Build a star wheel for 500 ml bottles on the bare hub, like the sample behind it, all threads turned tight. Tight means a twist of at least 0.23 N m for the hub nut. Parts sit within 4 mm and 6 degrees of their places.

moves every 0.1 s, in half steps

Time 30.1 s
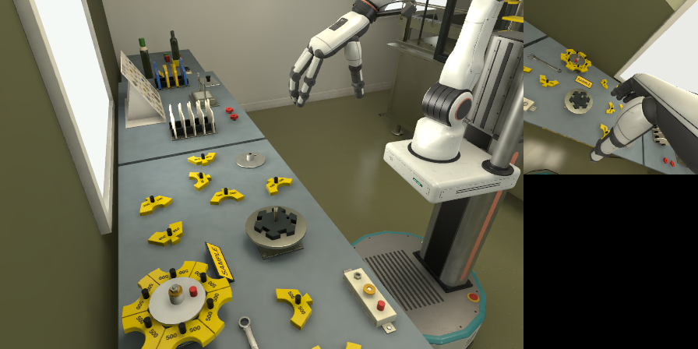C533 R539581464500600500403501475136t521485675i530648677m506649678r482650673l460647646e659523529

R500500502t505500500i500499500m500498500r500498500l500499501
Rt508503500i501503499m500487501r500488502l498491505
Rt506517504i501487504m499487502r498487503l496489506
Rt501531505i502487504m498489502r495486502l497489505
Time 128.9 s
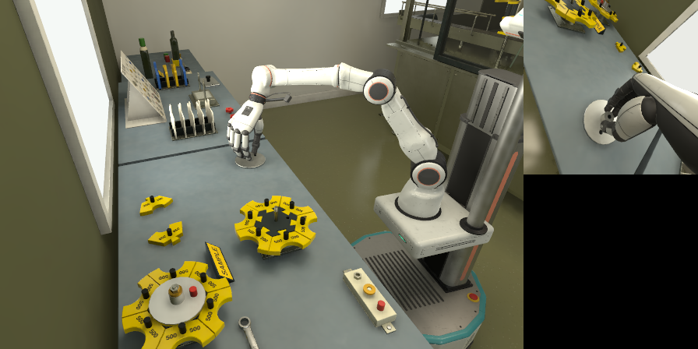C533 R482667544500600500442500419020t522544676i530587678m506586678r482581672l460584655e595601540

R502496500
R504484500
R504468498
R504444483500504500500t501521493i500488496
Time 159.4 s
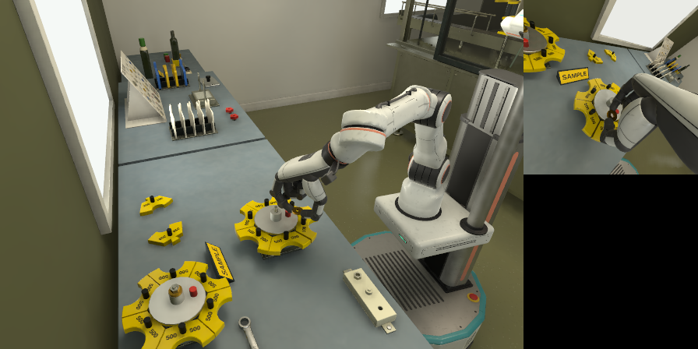C533 R515642425501600500418501558011t525543654i525586656m509564589r486560580l469559572e613598486

R444494560
R457508547
R473514531
R489518513
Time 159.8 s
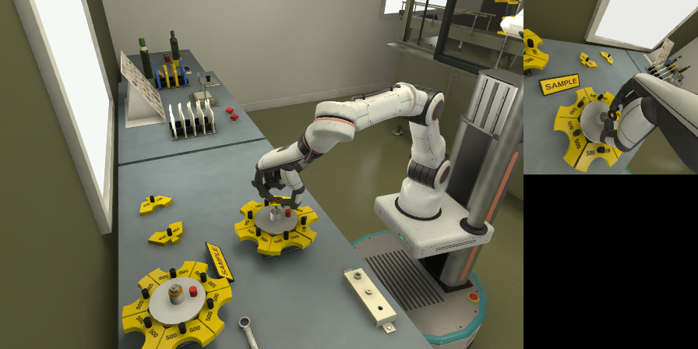C533 R505644435501600500418501558011t525543654i525586656m509564589r486560580l469559572e609598489

R500512504
hold
hold
hold
hold
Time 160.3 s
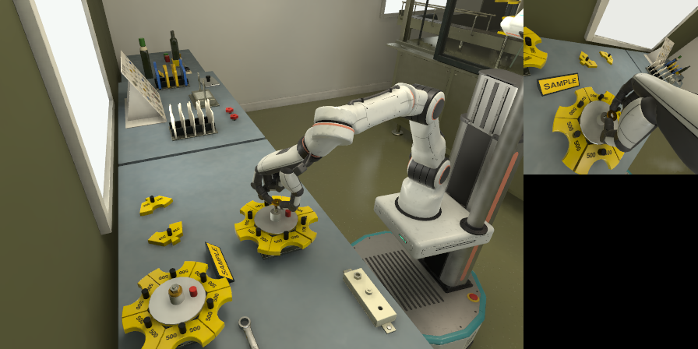C533 R505646435500600500419500558011t525543654i525586656m509564589r486560580l469559572e610597489

hold
R500502500
R500506500
R500506500
R500504500
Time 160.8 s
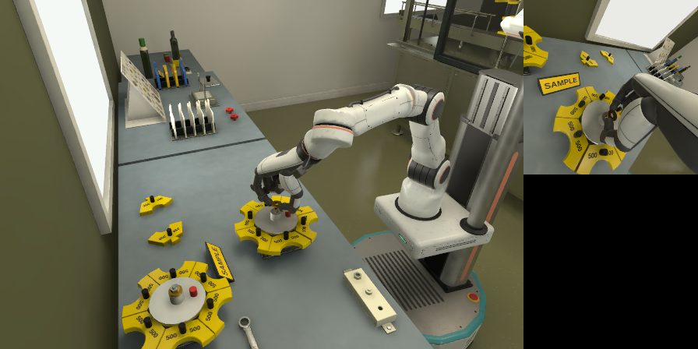C533 R504647435501600500419500558011t525543654i525586656m509564589r486560580l469559572e610598489

R500504500
R502504502
R502504504
R502502504
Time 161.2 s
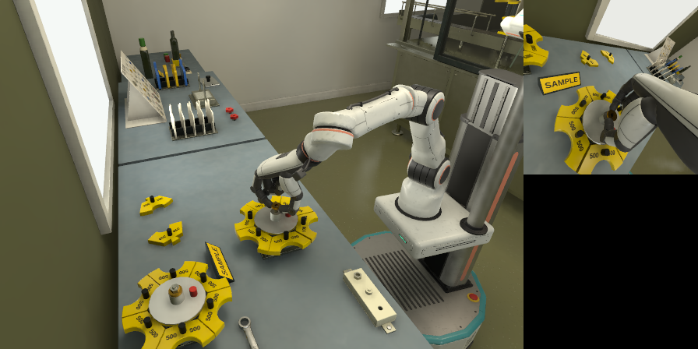C533 R504648434500600500419500558011t525543654i525586656m509564589r486560580l469559572e610598489

R500504502
R500506502
R502508502
R502506504
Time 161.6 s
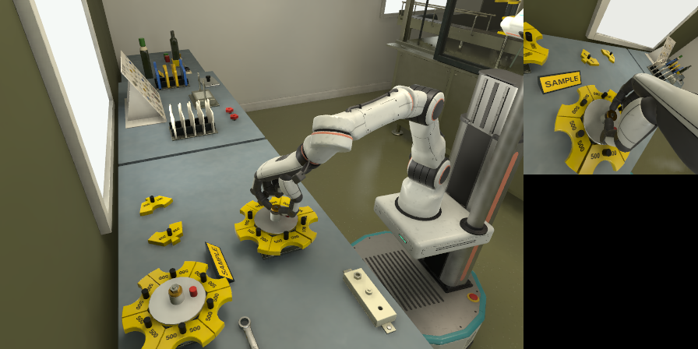C533 R504650434501600500419500558011t525543654i525586656m509564589r486560580l469559572e610598489

hold
hold
hold
hold
R502498502
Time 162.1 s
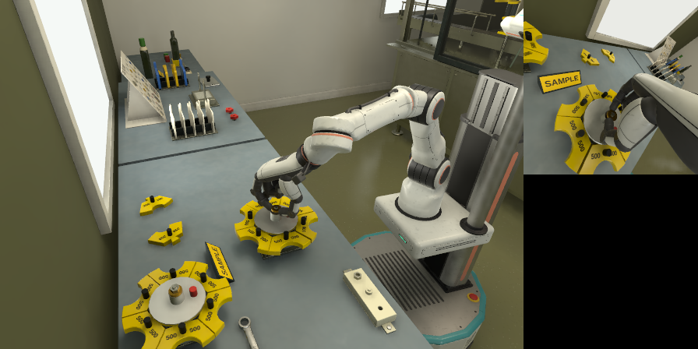C533 R504651434500600500419500558011t525543654i525586656m509564589r486560580l469559572e610597489

R504498502
hold
R502498502
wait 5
Rt500505499i501495498
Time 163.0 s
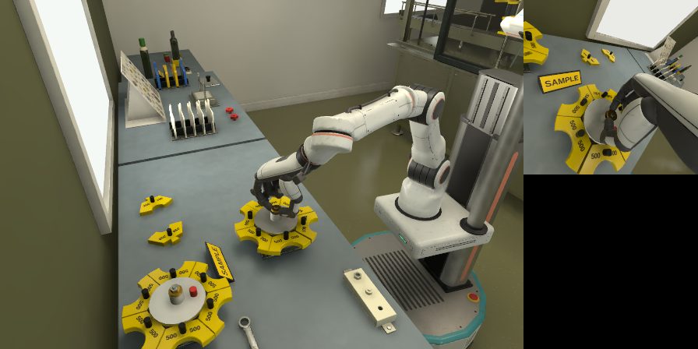C533 R504651434500600500419500558011t525543654i525587657m509564589r486560580l469559572e610597489

R504496502t500501500i500498500
Rt500499500i500501500
R502494502t500498500i500501500
R502486504t500498500i500501499
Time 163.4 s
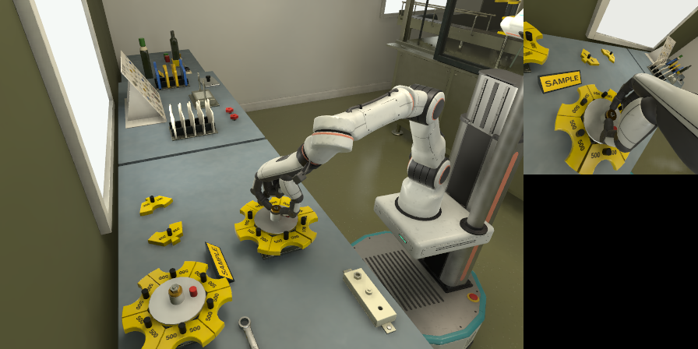C533 R504650434501600500419501558013t525542654i525589657m509564589r486560580l469559572e610597489

R504474502t500497500i500502499
R521460492500496500500t500499500
R542458482500490500500i500503500m500499504r500499502l500499502
R569476469500484502500t500501500m500498509r500496505l500499504
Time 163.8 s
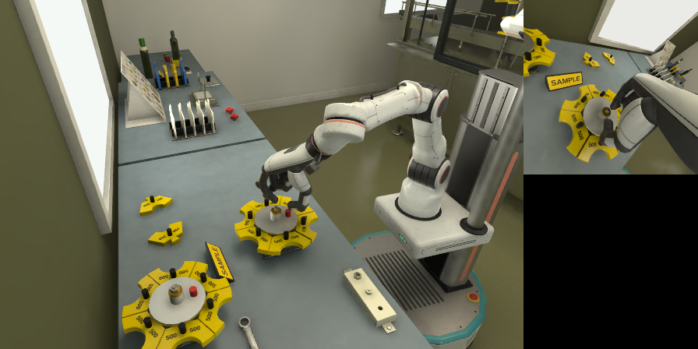C533 R511642431500600500416500554016t525540654i525592657m509563591r486559581l469559573e612596490

R588500459500480500500m500497511r500498508l500498504
R596516454500476500500m500499510r500499506l501497508
R596520454500474500500m500500507r500500504l501499505
R594522456500476498500r500500503l500501504
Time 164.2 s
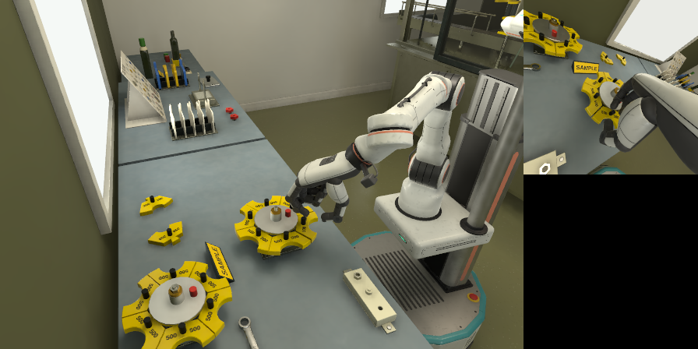C533 R532646421499600501407499537015t525541654i525592657m509562604r486557588l469556581e625590495

R594524456500476498500m500500502r500500503l501500502
R590526458498476498500m500500501r500500503l501499503
R584530461498478498500r500500503l501498503
R565536469498484498500r500500503
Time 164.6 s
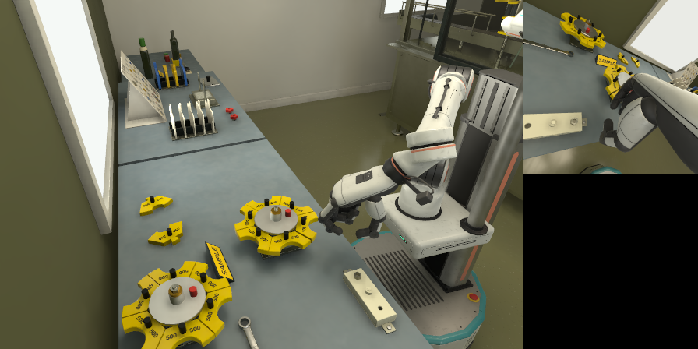C533 R551653411499600501402499521015t525541654i525592657m509561605r486557592l470555584e633587500

R544538479498490498500
R521530490
R508520497
R502512502
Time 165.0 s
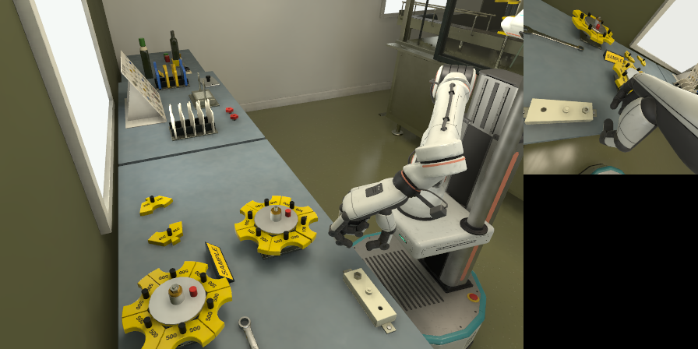C533 R555660409500600500402500518015t525541654i525592657m509562605r486557594l470555585e635587501

hold
R498498502500500500500
hold
hold
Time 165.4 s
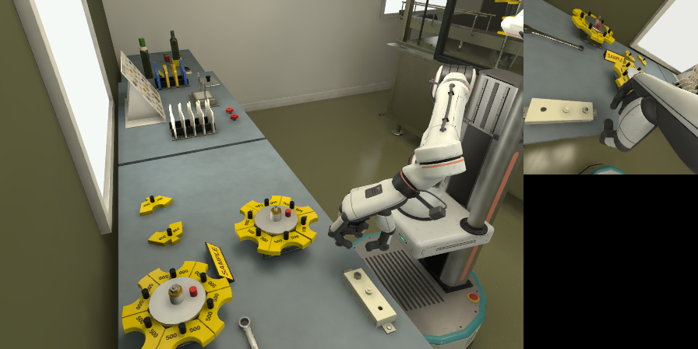C533 R555660409500600500402500518015t525541654i525592657m509562605r486557594l470555585e635587501

R499502494
R496506480
R492516463
R491524451500502500500
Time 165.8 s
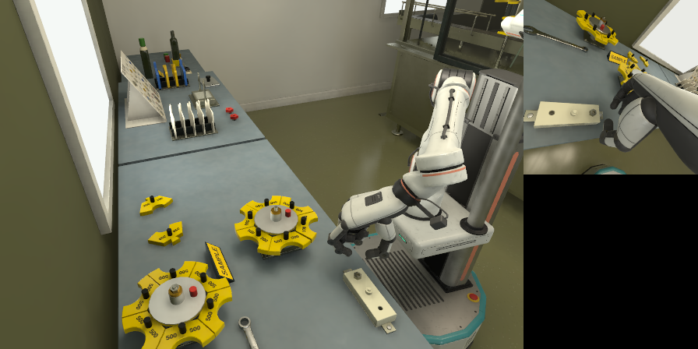C533 R554663403500600500402500518015t525541654i525592657m509562605r486557594l470555585e633588496

R491528455
R492528465
R496522480
R499516494
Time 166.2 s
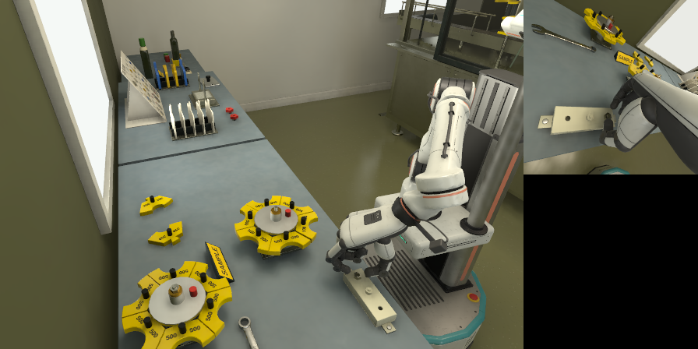C533 R552669396500600501402500519015t525541654i525592657m509562605r486557594l470555585e629592488

R502506500
hold
hold
hold
R500500502
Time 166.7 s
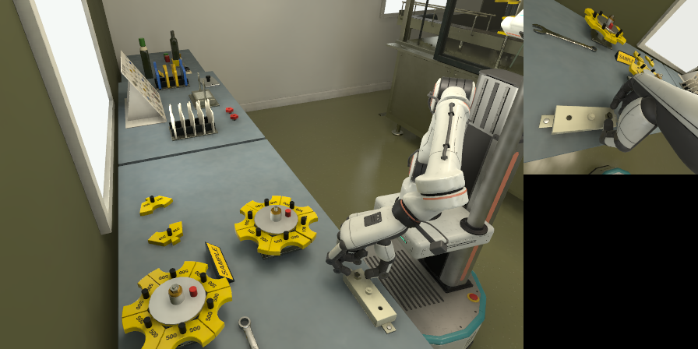C533 R553669396500600500402500519015t525541654i525592657m509562605r486557594l470555585e629592488

R500502502500502500500
R500506504
R500508502
R500506502
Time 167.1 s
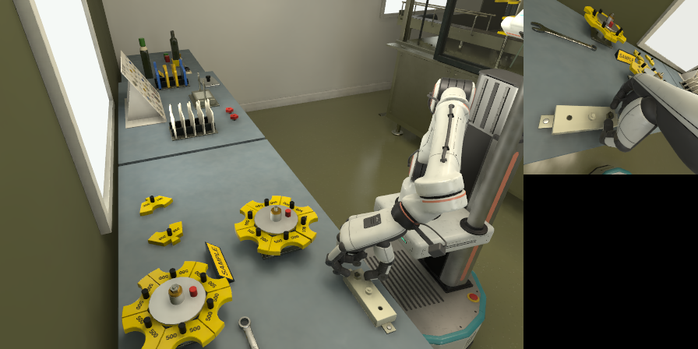C533 R552671396500600500402500520015t525541654i525592657m509562605r486557594l470555585e629592487

R500506502
R500498502i499500500
hold
hold
hold
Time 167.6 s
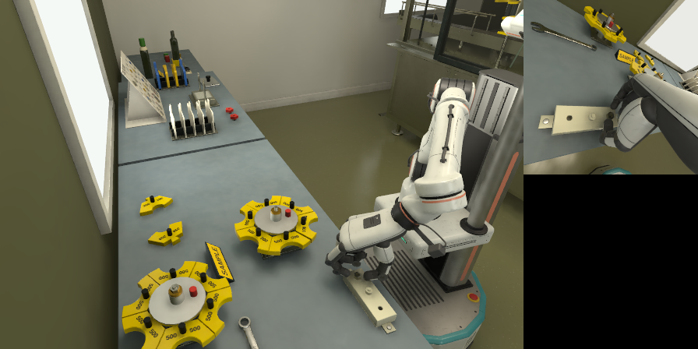C533 R552671396500600500402500520014t525541654i524592656m509562605r486557594l470555585e629592487

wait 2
R502494504t499504500i500496500
R502492504t499505500
Ri501495500
Ri500495500
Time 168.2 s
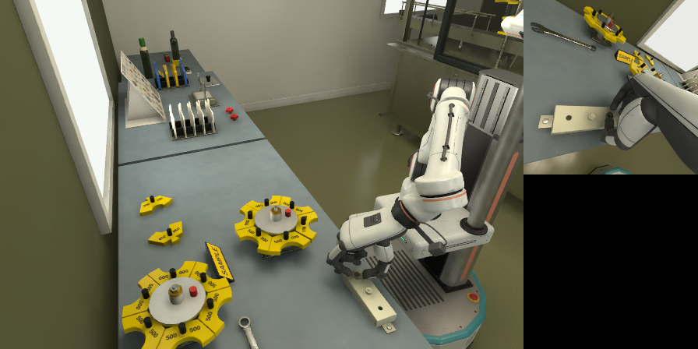C533 R552670396500600500402500520008t524545654i525589656m509561605r486557594l470555585e629592488

Rt500502500i500495500
Ri500495500
Rt500503500i500495500
Rt500503500i500495500
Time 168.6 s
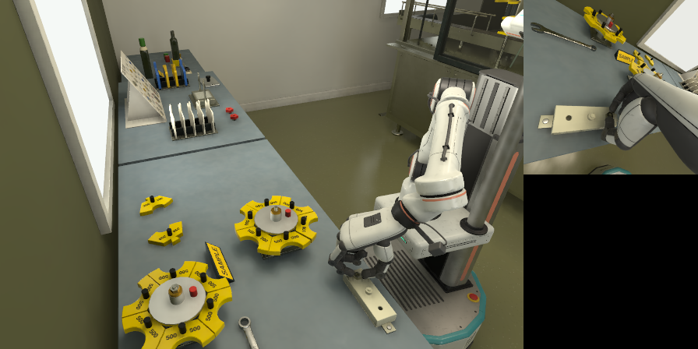C533 R552670396500600500402500520003t524547655i525583657m509561605r486557594l470555585e629592488

Rt500504500i500495500
Rt500499500i500499500
Rt501501499i501498498r500500499l500500499
Rt501503498i501496497m500500496r500501496l501501497
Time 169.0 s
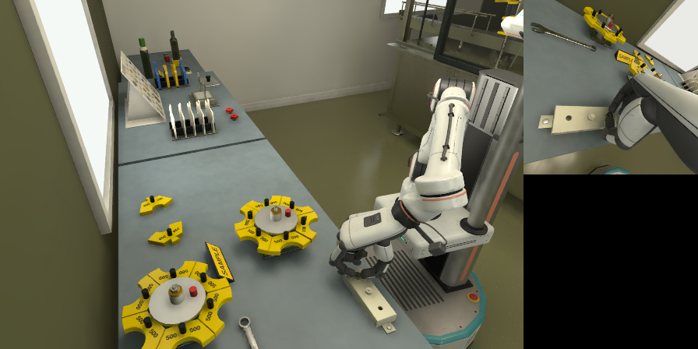C533 R552670396500600500402500520002t524548655i526581657m509561605r486557593l470555585e629592488

Rr500500496l501501496
Rt500505498i500496498m500500495r500500496l501501496
R500492502i501495498m500500495r499500496l500501496
R500482502t501506498r499500496
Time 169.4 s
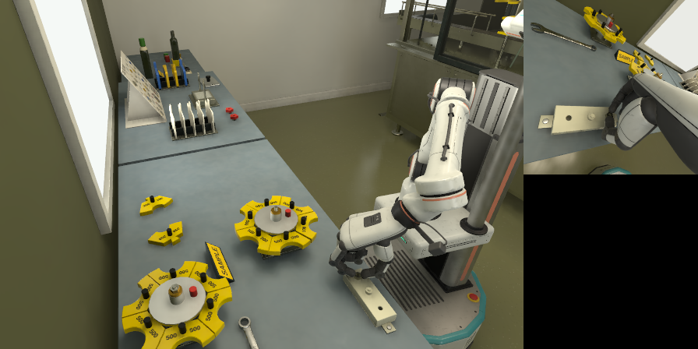C533 R552670396500600500402500520002t524548655i526581656m509562599r486557588l470556580e629592488

R493466509498496500500t501507497i501494497m500500496r500501496l500501497
R478450518498490500500t501506498i500495498m500500496r500501496l501501497
R459444534500482500500t500504499i500497499m500500496r500501496l501501497
R441448550500476500500t501503499m500501497r499502498l500501498
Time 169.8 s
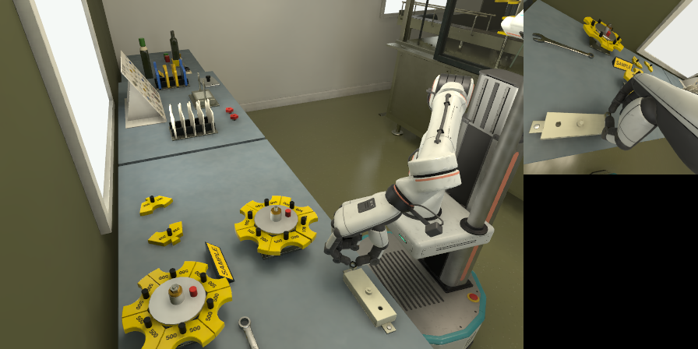C533 R547660400500600500401500512001t524549655i526580657m509562594r486558583l470558576e629590492

R432456557500470500500t501504498
R428460560500466502500i501496498m500501499r500502499l500500499
R428464560498466502500t501505498i501495498m500501498r500501498
R430466562498466502500r500501498l500501498
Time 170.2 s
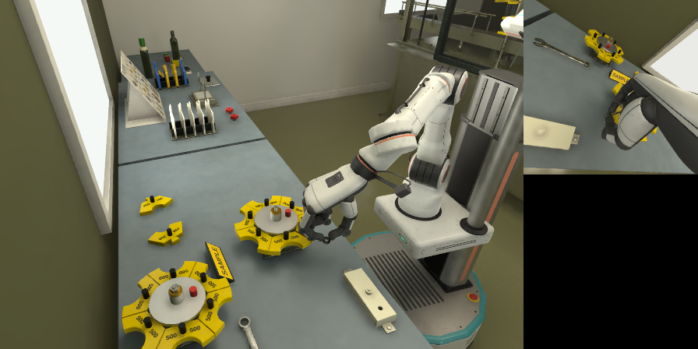C533 R532652412501600501401501488001t524549655i526580657m509563592r486560582l469558574e629587501

R430466562498466502500t501506497i501494497m500501498r500501498
R428466560498468502500
R428468560498470502500t501507497i501493497m500500499
R428472560498472502500m500500499
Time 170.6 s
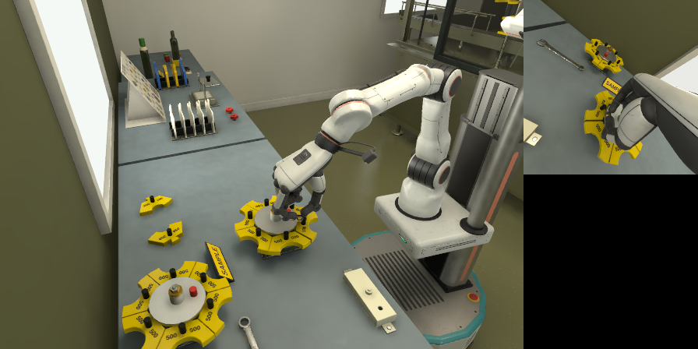C533 R516645424500600500407500463002t524549655i526580657m509564590r486561580l469559573e626587506

R437478553498478502500
R448484544500484502500
R465494532500492502500
R482506518
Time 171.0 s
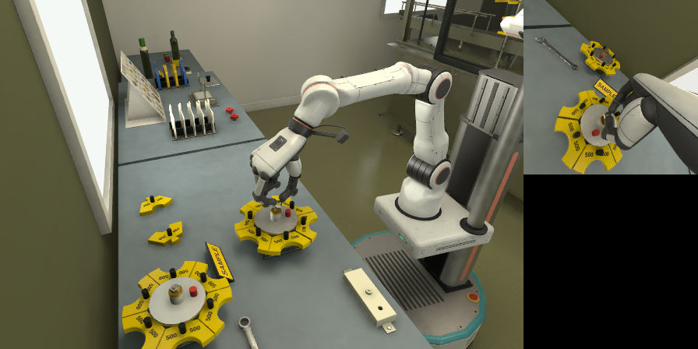C533 R504642434500600500413500451002t524549655i526580658m509564589r486561580l469559573e619589506

R495508507
R500504504500500500500t500506498i501494497r499501499l501500499
Rt500504499i501496498r499500500l501500500
Rm500499503r500499502l501499502
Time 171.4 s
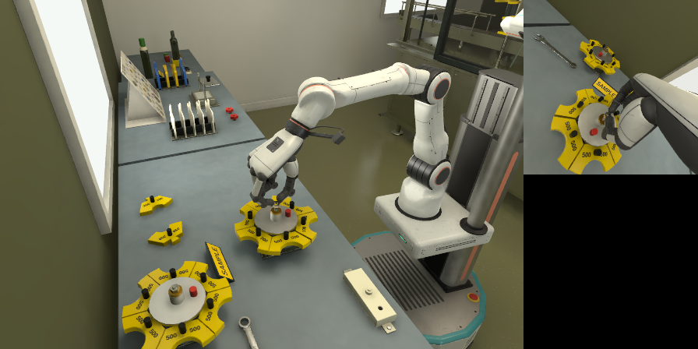C533 R503643434500600500413500451001t524549655i526580657m509564589r485561580l469560572e619589507

Rm500499504r500499503
Rm500499504r500499503l501499503
R504502502m500500503l501499502
R506506501
